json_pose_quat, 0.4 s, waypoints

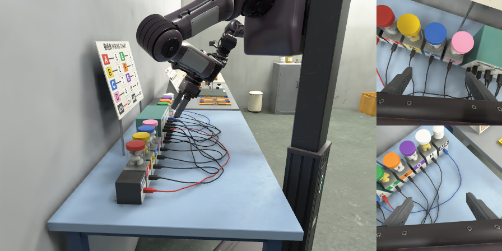R 495 -223 285, 53 0 -85, 0 -100 0, 100. L 323 251 212, 33 38 -86, 76 -65 1, 100. Base. Camera -316 958 462, 60 -73 -31, -77 -63 0
{"right": {"position": [0.495, -0.223, 0.285], "rotation": [0.001, -0.961, -0.002, -0.276], "gripper": 0.100}, "left": {"position": [0.323, 0.251, 0.212], "rotation": [0.106, -0.876, -0.405, -0.239], "gripper": 0.100}, "base": [0.000, 0.000, 0.000]}

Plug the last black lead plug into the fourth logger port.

{"right": {"position": [0.496, -0.223, 0.284], "rotation": [0.001, -0.961, -0.002, -0.277]}, "left": {"position": [0.306, 0.270, 0.220], "rotation": [0.111, -0.872, -0.416, -0.233]}}
